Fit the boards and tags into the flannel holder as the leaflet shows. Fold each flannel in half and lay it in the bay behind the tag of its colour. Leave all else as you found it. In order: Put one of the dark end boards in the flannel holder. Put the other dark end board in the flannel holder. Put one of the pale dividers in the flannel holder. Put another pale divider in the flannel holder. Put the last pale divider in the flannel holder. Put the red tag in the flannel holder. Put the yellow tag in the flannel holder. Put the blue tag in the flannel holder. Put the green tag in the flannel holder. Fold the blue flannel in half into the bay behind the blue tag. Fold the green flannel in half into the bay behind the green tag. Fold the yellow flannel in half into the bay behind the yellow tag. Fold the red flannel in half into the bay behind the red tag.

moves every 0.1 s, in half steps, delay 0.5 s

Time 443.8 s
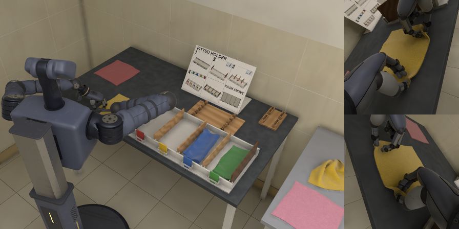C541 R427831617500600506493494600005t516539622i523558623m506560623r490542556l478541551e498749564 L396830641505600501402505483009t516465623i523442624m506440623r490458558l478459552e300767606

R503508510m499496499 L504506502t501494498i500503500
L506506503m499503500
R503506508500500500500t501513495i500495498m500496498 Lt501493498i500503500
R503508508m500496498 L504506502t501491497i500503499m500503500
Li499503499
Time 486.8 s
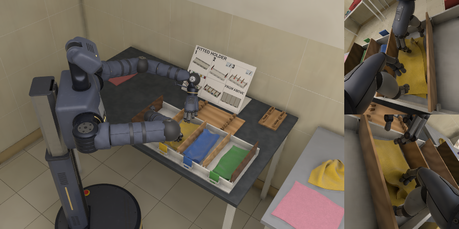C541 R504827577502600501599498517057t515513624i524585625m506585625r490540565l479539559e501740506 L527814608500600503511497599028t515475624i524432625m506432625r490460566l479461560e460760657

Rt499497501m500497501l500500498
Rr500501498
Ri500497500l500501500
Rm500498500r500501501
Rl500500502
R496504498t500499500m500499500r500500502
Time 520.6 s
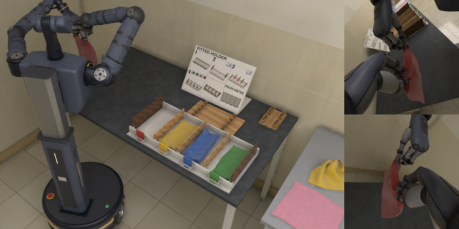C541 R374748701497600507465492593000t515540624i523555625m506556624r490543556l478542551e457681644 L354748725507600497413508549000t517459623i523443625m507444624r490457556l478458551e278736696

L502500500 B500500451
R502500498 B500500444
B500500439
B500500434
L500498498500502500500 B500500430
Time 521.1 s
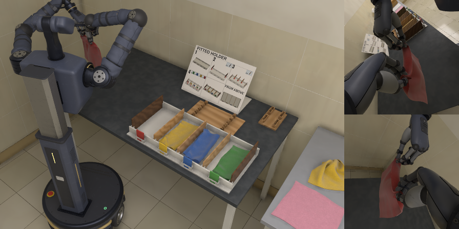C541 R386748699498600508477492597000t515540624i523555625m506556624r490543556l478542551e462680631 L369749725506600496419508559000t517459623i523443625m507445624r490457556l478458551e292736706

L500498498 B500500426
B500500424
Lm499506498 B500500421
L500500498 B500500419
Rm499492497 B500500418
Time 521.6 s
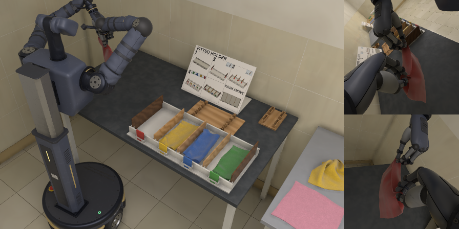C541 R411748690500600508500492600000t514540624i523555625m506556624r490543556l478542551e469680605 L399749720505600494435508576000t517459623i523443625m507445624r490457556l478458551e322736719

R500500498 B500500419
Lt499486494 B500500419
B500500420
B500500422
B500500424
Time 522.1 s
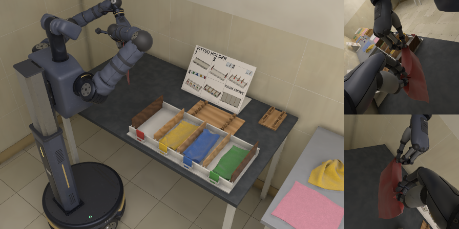C541 R438748670502600507529492595000t514540624i523555625m506556624r490543556l478542551e468680572 L436749702503600493462508592000t518459623i523443625m506445624r490457556l478458551e363736725

B500500427
B500500432
B500500437
B500500442
R500498502 B500500447
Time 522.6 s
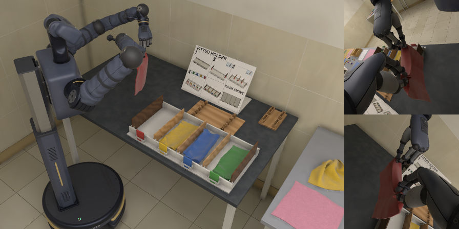C541 R458749643504600506557492582000t514540624i523554625m506555625r490543556l478542551e457680540 L466749674501600492491508599000t518459623i523443625m506446624r490457556l478458551e403736718

B500500453
L500500502 B500500460
R498500502 B500500467
B500500474
L498500504 B500500481
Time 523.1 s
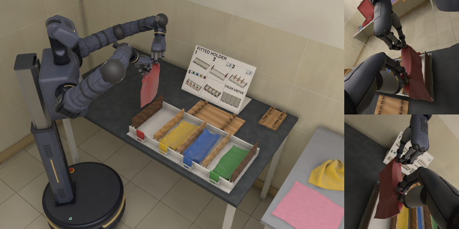C541 R467748617506600505576492565000t513540624i523554625m506556625r490543556l478542551e442680519 L483749645499600493516508598000t518459623i523443625m506446624r490457556l478458551e431736704

L498498504500498500500 B500500489
R500500502
L500500502
hold
hold
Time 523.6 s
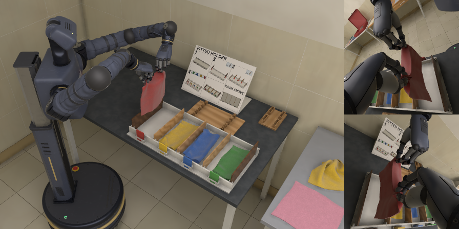C541 R469748604506600504583492555000t513540624i523554624m506556625r490543556l478542551e433680511 L488749629498600493529508596000t518459623i523443625m506446624r490457556l478458551e443736696

hold
hold
hold
hold
hold
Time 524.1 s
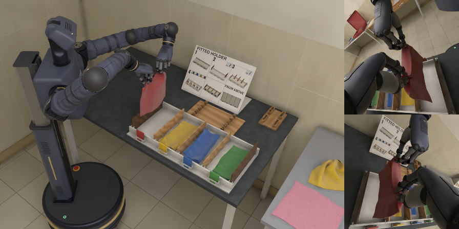C541 R470748602507600504584492553000t513540624i523554624m506556625r490543556l478542551e432680509 L489749627498600493530508595000t518459623i523443625m506446624r490457556l478458551e445736695

hold
hold
hold
hold
hold
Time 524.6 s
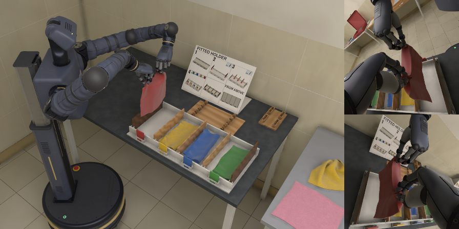C541 R470748602507600504584492553000t513540624i523554624m506556625r490543556l478542551e432680509 L489749627498600493530508595000t518459623i523443625m506446624r490457556l478458551e445736695

hold
hold
hold
hold
hold
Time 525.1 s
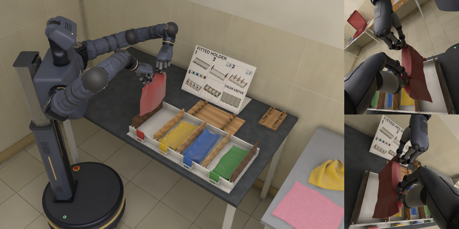C541 R470748602507600504584492553000t513540624i523554624m506556625r490543556l478542551e432680509 L489749627498600493530508595000t518459623i523443625m506446624r490457556l478458551e444736695

R500504502 L498504502
R498510504 L498510504
R498516504 L498516504
R497520506 L497520506
R497524508500498500500 L497524506
R495528507 L495526507
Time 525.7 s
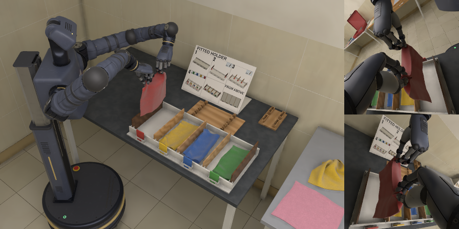C541 R470748602507600504584492553000t513540624i523554624m506556625r490543556l478542551e432680509 L489749627498600493530508595000t518459623i523443625m506446624r490457556l478458551e445736695

R495532507 L495530509500498500500
R495534509 L495534509
R495536511500498500500 L495534509
R495534509e514506518 L493534509
R495530507e510504517 L493530509
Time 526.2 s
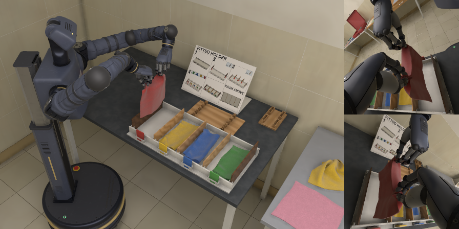C541 R469754604507600504584492554000t513540624i523554624m506556625r490543556l478542551e434682512 L488754629498600493530507595000t518459623i523443625m506446624r490457556l478458551e443740698

R493528507 L493526509
R491524509 L491524507
R491522509 L489522507
R489522507 L489522509
R487522506 L489522509
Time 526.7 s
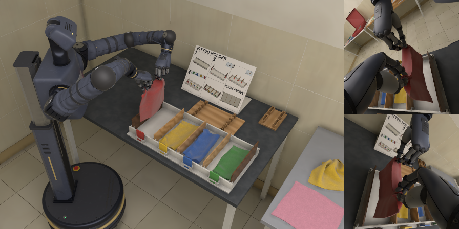C541 R468763606506600504583492555000t513540624i523554624m506556625r490543556l478542551e438683516 L487763631498600493529507596000t518459623i523443625m506446624r490457556l478458551e440744701

R489522507 L489522507e486502514
R491522507 L491520505e489504511
R491520505 L493520505e491510507
R494518503 L494520503e491510507
R496518501 L496518503e493508505
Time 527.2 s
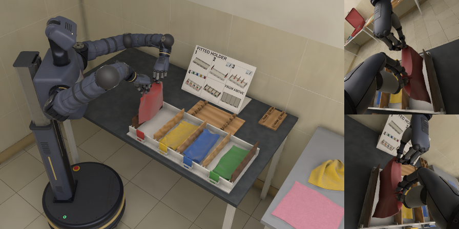C541 R465770608506600504583492555000t513540624i523554624m506556625r490543556l478542551e442686521 L484770634498600493529507596000t518459623i523443625m506446624r490457556l478458551e436749705

R498520502 L498518502e493506505
R500520502 L498520500
R500518500 L500520500
R502518496 L504518499
R507520493 L507518495
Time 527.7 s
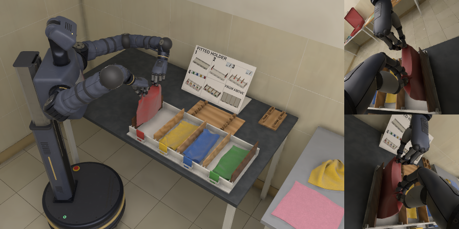C541 R463775610507600504583492555000t513540624i523554624m506556625r490543556l478542551e444688524 L482775635498600493529508595000t518459623i523443625m506446624r490457556l478458551e434750707

R509518493 L509518491
R509518491 L511518491
R511516491 L511516491
R513516492 L511516491
R516516488 L513516490
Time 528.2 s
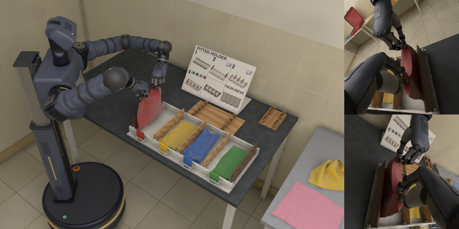C541 R463781610506600504583492555000t513540624i523554624m506556625r490543556l478542551e447693525 L482781635498600493529508596000t518459623i523443625m506446624r490457556l478458551e433753707

R518518486e505508491 L516518486
R518518486 L518518486
R518520486 L520520486
R518520488 L520520486
R520518486 L518518486
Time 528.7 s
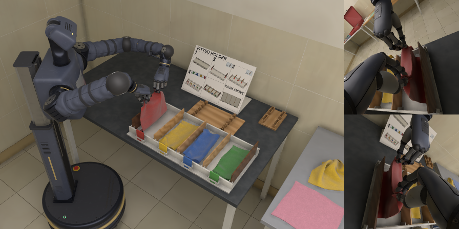C541 R466786607506600504583493555000t513540624i523554624m506556625r490543556l478542551e450697523 L485786633498600493529507596000t518459623i523443625m506446624r490457556l478458551e436755704

R518520486 L516518486
R518518486 L518520486
R518518486 L518520486
R518520486 L518518486
R518520486 L518518486
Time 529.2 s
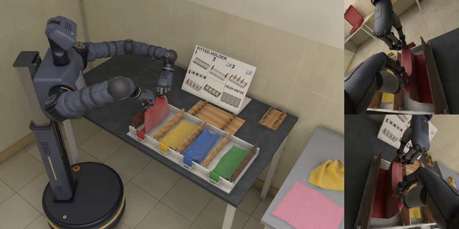C541 R472792604506600504583492555000t513540624i523554624m506556625r490543556l478542551e451701520 L491791629498600493529508596000t518459623i523443625m506446624r490457556l478458551e439757699

R520518486e506526483 L520520486
R518520486e507536475 L518520486
R516520488e506530481 L516518488
R513518492500500502500e505518493 L511518491502498498500
R509518495498500502500e504512497 L507520495
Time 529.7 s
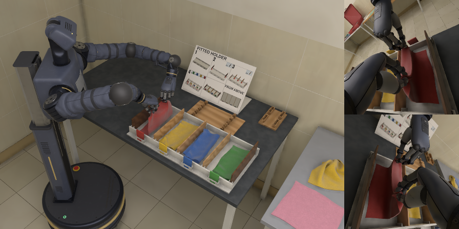C541 R477797600506600504583492555000t513540624i523554624m506556625r490543556l478542551e453705517 L495797625498600493529508595000t518459623i523443625m506446624r490457556l478458551e443759693

R502520498498500504500e506518501 L502520496504500499500
R500522500498500504500e508522501 L500520498506502499500
R500522500498500504500e508522501 L500520500506500499500
R498520502497500506500e507522505 L496522501504500499500
R495518505495500505500e507516509 L494520503504500497500
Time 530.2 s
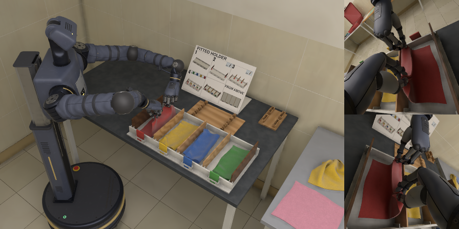C541 R481802597506600504583493555000t513540624i523554624m506556625r490543556l478542551e454711513 L500802622498600493528507596000t518459623i523443625m506446624r490457556l478458551e445760689

R491518509496500503500e506510513 L491518507506500497500
R489518509498500504500 L489518507506500499500
R491516507497500506500 L489516507506500499500
R491514507 L489514507
R489514509498500504500 L487512506504500499500
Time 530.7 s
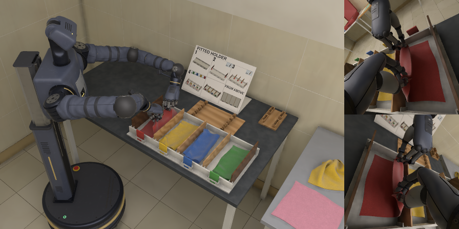C541 R481808596501600501583498555000t513540624i523554624m506556625r490543556l478542551e456717514 L500808622499600498528502596000t518459623i523443625m506446624r490457556l478458551e445762688

R487512510498500504500 L487512508
R487510508498500502500 L487510508502500500500
R489508507498500502500 L489508507502500500500
R493506505 L493506505e497494508
R496504503 L496504503502500500500
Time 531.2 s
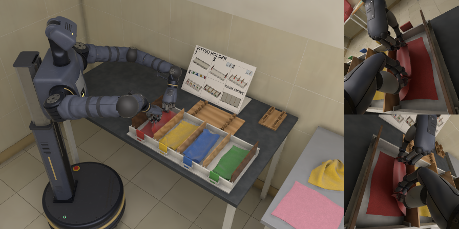C541 R478813599497600498583503555000t513540624i523554624m506555625r490543556l478542551e458720519 L497813624501600503528496596000t518459623i523443625m506446624r490457556l478458551e443763691

hold
hold
hold
R498500502
R496500503 L498500500
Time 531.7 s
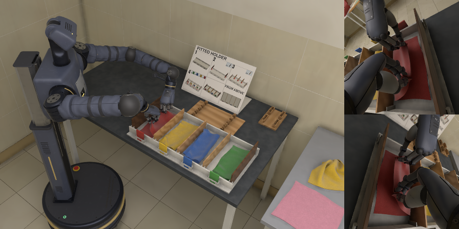C541 R476815601495600496583506555000t513540624i523554624m506555625r490543556l478542551e459721521 L494815626502600505528494596000t518459623i523443625m506446624r490457556l478458551e442764693

R493500505 L496500501
R494500503
R496500503t503511496i499496499m500495498r500499502l500499501 L498500502t498491497i499506498m500502499r500501502l500501501
R498498502t502501499i500502500m500501499r500499504l501499503 Lt497501500i500500499m500497501r500502506l501502505
R496496498t502491501i500508501m501507501r500497507l501498507 L500496502498500500500t497509501i501494500m501491501
R497494496502500498500t501494501i501506501m501504501r500498507l501498506 L501494504t497509501i501495500m501493501r500501507l501501506
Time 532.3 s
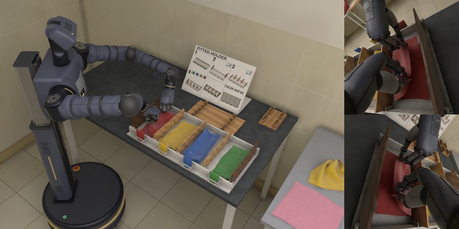C541 R475816601495600496583506555000t513540624i523554624m506555625r490543556l478542551e459721522 L494816626502600506528494596000t518459623i523443625m506446624r490457556l478458551e442763693

R496494498t501488501i501510501m500509501 L501494506498500502500t498512501i500492501m500491501
R494496497502500498500t500495500i500504500m500503500l500500502 L503494506498500502500t499506500i500496500m500496500r500501503l500501502
R495494495t500493500i500506500m500507500r500500502 L503494506496500500500t500506500i500495500m500495500r500500501l500500501
R497494496500500498500m500504500l500500501 L501494504l500500501
R498496498
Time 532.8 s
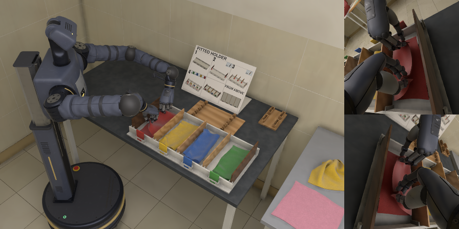C541 R474815602495600497583506555009t515536624i523559625m506560625r490540562l479540556e459721522 L493815627502600505528495596009t516464624i524440625m506440625r490459562l479460556e441763694

R498500500500500498500
R500500500
hold
R500498500t500498500i500502500m500502500 L500498500t500502500i500498500m500498500
R500492500 L500488500
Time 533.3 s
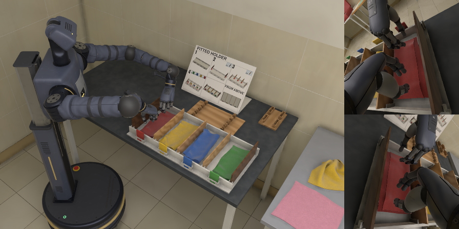C541 R473814601497600498583503555027t515526625i524568626m506568626r490540566l479539559e459721520 L494814628501600503528497596027t515474624i524432625m506432625r490460566l479461560e440763695

R498484500 L500478500
R498476500 L500466500
R500468500t500497500i500503500m500503500 L500456502t500503500i500496500m500497500
R500462498 L498450504500496502500
R500460496i500503500 L491454505500490502500t500504500i500496500m500496500
R501462488t500495500i500504500m500504500 L487462506500484500500t500505500i500496500m500496500
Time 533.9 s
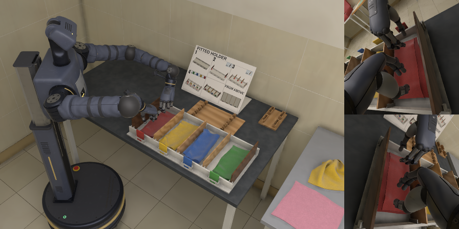C541 R473813601498600498583503555031t515524625i524570626m506570626r490540566l479539559e458720519 L494812628501600503528497596031t515476624i524430625m507430625r490460566l479461560e441762695

R501464478t500497500i500503500m500503500e483468476 L485472510498478500500m500496500
R502468464500498500500t500494500i500506500m500506500e477466461 L482476512498476500500t500506500i500495500m500495500
R504472452t501497500i500502500m500502500 L480476514500474500500t500504500i500497500
R504472448500498500500t501493500i500507500m500506500 L482474514500474500500t500506500i500494500m500494500
R504474448t500497500i500502500m500502500 L482474512498474500500t500503500i500497500m500497500e472482533
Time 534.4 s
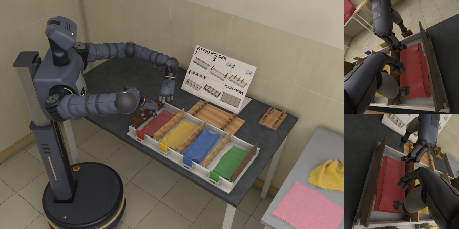C541 R473803600498600498583503555037t515521624i524573626m506573626r490540566l479539559e455712516 L493800629501600503523497597039t515480624i524426625m507426625r490460566l479461560e439758699

R504472448500498498500t500493500i500507500m500507500 L480476512498474500500t500506500i500494500m500494500
R504472448t500497500i500503500m500503500e466506433 L482476514500474500500t501503500i500497500m500497500
R504472448500498500500t500492500i500508500m500508500e464510433 L482476514500474500500t501507500i500493500m500493500
R505474446t500496500i500503500m500504500e461508439 L482474514498474500500t500503500i500497500m500497500
R504472448t500492500i500507500m500508500e461512443 L482474514498476500500t500507500i500493500m500493500
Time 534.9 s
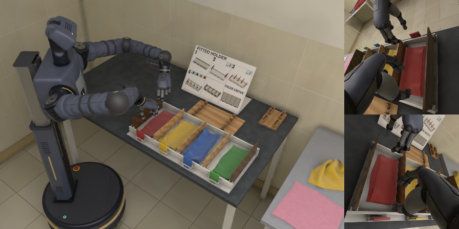C541 R473795590498600498583503556050t515515625i524579626m506579626r490540566l479539559e449706506 L489794632501600502502498600052t515487624i524420625m507420625r490460566l479461560e433756706

R504472450500498500500t500496500m500504500e459524438 L482476514500476500500t500503500i500497500m500497500
R504472448t500493500i500507500m500507500 L482476514500474500500t500508500i500493500m500493500
R505474446500498500500 L480476514498474502500t500503500i500497500m500497500
R504472448t500493500i500506500m500507500 L480476514498474502500t500507500i500493500m500493500
R504472450500498498500t500495500i499505500 L482476514500474500500t500504500i500497500m500496500
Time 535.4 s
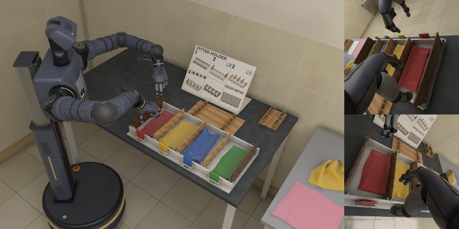C541 R475787574499600499582502558068t515505625i524588626m507588626r490540566l479539559e437707486 L483786636501600501474499597067t515494624i524412625m507412625r490460566l479461560e424750715

R503474456t500494499i499506499m500506499 L482476514500476500500t500507500i500493500m500493500
R505478460t500495499i500505499m500505500 L482476512500478500500t500504500i500497500m500496500
R504482466t500495499i500505499m500506500 L487480510500480500500t500506499i500494499m499493500
R503486472 L489484509500484500500
R502490480500498500500 L491488507500488500500i500495498
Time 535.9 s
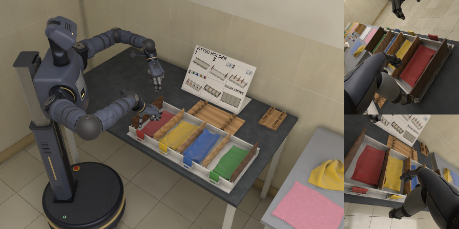C541 R476779560499600500581501559089t515495625i524599626m507598626r490540566l479539559e424711472 L478779640500600500451500587086t515503624i524402625m507403626r490460566l479461560e416746721

R502492486e489518489 L496492503500492500500
R501496492 L498496502
hold
hold
hold
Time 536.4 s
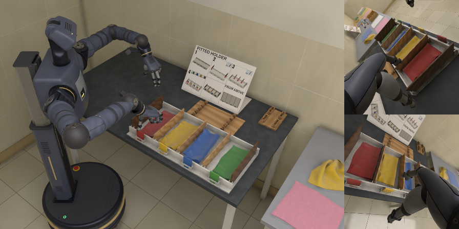C541 R477774550500600500580500560096t515488623i523604625m507606626r490540566l479539559e416714467 L474774643500600500435500576096t515512623i524396625m506394626r490460566l479461560e411744723

hold
hold
hold
hold
hold
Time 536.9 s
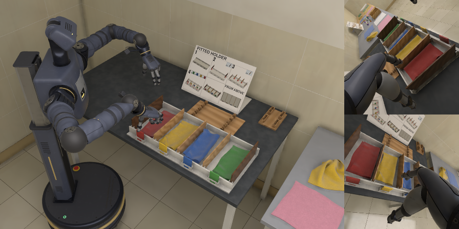C541 R477773549500600500580500560096t515488623i523604625m507606626r490540566l479539559e416716466 L474773643500600500433500575096t515512623i524398626m506394626r490460566l479461560e411744724

hold
hold
hold
hold
hold
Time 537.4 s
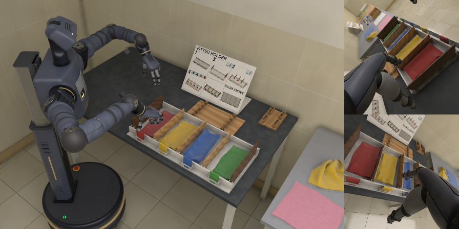C541 R477773549500600500580500560096t515488623i523604625m507606626r490540566l479539559e416716466 L474773643500600500433500575096t515512623i524398626m506394626r490460566l479461560e411744724

hold
hold
hold
hold
hold
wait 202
done
